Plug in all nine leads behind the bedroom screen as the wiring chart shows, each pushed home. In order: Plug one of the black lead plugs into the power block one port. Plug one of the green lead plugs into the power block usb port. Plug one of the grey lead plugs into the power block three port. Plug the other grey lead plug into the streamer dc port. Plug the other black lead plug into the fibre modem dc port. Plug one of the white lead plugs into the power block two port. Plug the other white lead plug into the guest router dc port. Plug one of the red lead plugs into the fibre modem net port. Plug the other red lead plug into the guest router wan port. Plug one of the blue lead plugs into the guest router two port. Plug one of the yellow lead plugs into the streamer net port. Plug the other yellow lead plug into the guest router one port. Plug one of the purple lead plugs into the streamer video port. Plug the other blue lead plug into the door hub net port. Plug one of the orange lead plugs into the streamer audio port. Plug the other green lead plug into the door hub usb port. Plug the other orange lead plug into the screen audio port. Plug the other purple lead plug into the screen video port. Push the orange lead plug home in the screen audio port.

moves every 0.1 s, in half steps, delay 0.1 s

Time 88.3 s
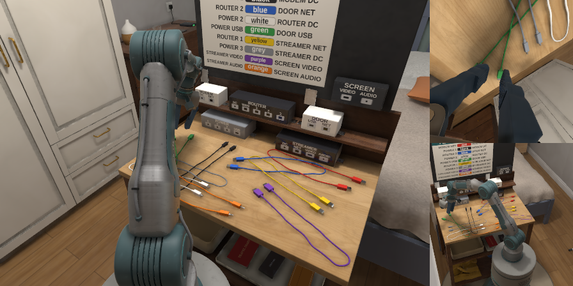C534 R463640490474596505404474488025e473545399

R588462440500518496500
R588464441498520494500
R588462440498520494500
R586462443498518494500
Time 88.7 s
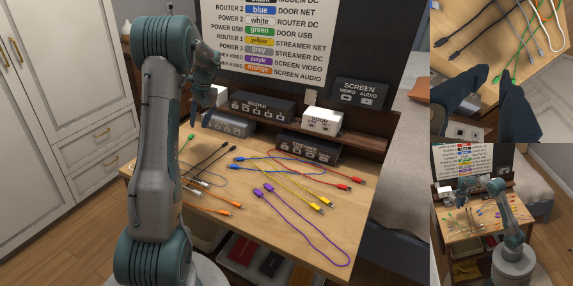C534 R481632478477597508403477502025e479536386

R582466446500516496500
R573470450498516496500
R555476460497512496500
R538484473497508496500
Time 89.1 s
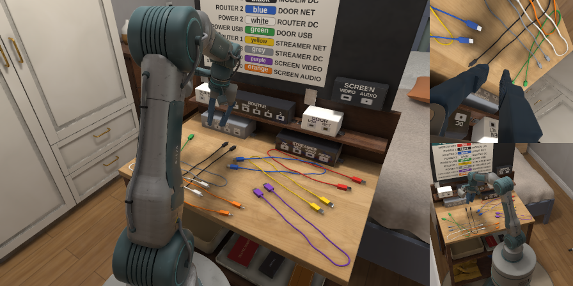C534 R498624467481598510403479514025e482531376

R520494486
R507500495500502498500
hold
hold
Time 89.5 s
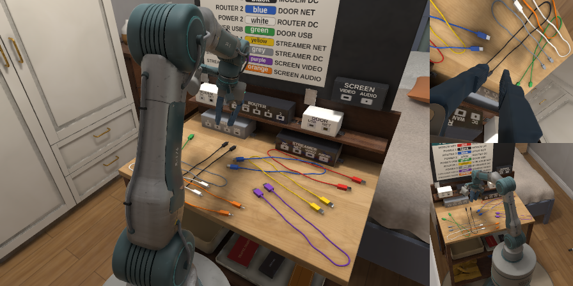C534 R503622464482598510404481518025e483530373

hold
hold
R500516508500508502495
R502536520500518502500
